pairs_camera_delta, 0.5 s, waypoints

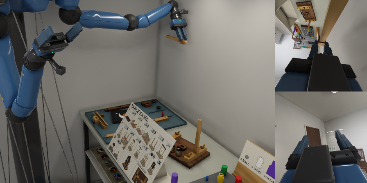R -218 -184 858, 64 -32 -70, -63 29 -72, 94. L 278 -326 1762, 27 94 -20, 89 -17 41, 23. Base. Camera 943, 3 -92 -40

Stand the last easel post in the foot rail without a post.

R: position x=+0 y=-1 z=-1 | L: position x=-43 y=+96 z=-24 rotation rx=+7.7 ry=+28.7 rz=-9.3 grip=-23 | base forward=+1 left=+0 turn_left=+0.0
